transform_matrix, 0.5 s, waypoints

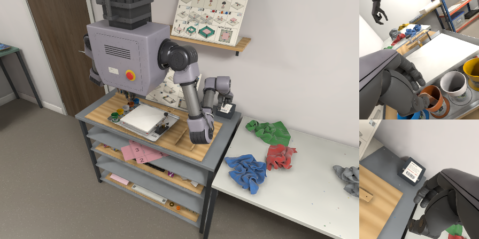R 379 -327 253, -9 0 -100, 100 -1 -9, 31, tips 15 24 124, 22 69 125, 5 70 125, -11 40 66, -27 38 59. L 373 365 98, -13 -22 -97, 13 96 -23, 20, tips 15 -29 124, 22 -64 126, 5 -65 125, -11 -40 66, -27 -38 59. Base. Camera -744 -595 1019, 71 34 -61, 45 -89 2
right matrix: 0.007 0.996 -0.085 0.379 1.000 -0.007 0.003 -0.327 0.002 -0.085 -0.996 0.253; gripper: 0.031; thumb: 0.015 0.024 0.124; index: 0.022 0.069 0.125; middle: 0.005 0.070 0.125; ring: -0.011 0.040 0.066; little: -0.027 0.038 0.059
left matrix: -0.983 0.129 -0.128 0.373 0.154 0.964 -0.216 0.365 0.096 -0.232 -0.968 0.098; gripper: 0.020; thumb: 0.015 -0.029 0.124; index: 0.022 -0.064 0.126; middle: 0.005 -0.065 0.125; ring: -0.011 -0.040 0.066; little: -0.027 -0.038 0.059
base: 0.000 0.000 0.000

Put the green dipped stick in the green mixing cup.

right gripper: 0.032; thumb: 0.015 0.023 0.125; index: 0.022 0.070 0.125; middle: 0.005 0.071 0.125; little: -0.028 0.038 0.059
left matrix: -0.983 0.129 -0.128 0.372 0.154 0.964 -0.215 0.367 0.096 -0.231 -0.968 0.113
